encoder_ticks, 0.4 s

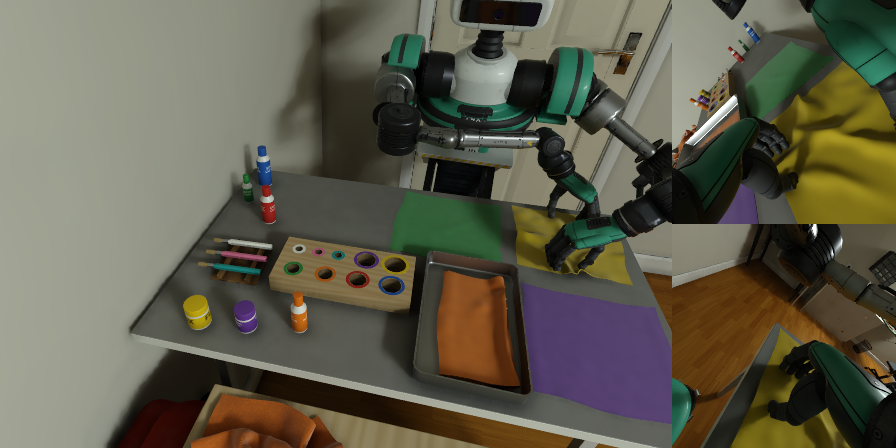R joints 96 -4 -92 99 74 -54 14, 296 260 15, 1 0 -100, -4 100 0, 49, tips 15 15 124, 21 79 126, 4 79 125, -13 79 122, -28 81 110. L joints 49 57 -28 102 99 -90 -62, 473 244 15, 0 1 -100, 5 100 1, 37, tips 15 -21 124, 21 -73 125, 4 -72 125, -12 -73 122, -28 -75 109. Torso joints 164. Base. Camera 1253 -58 630, -76 -22 -61, -28 96 1
3138,1999,1003,3175,2886,1436,2210,49,15,15,124,21,79,126,4,79,125,-13,79,122,-28,81,110,2600,2700,1735,3206,3177,1022,1340,37,15,-21,124,21,-73,125,4,-72,125,-12,-73,122,-28,-75,109,164,0,0,2048

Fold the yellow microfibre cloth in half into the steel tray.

3133,1999,998,3173,2883,1438,2209,49,15,15,125,20,79,125,4,79,125,-13,80,122,-28,81,110,2600,2699,1732,3203,3173,1022,1340,38,15,-21,124,22,-75,126,4,-74,126,-12,-73,122,-27,-74,109,164,0,0,2048
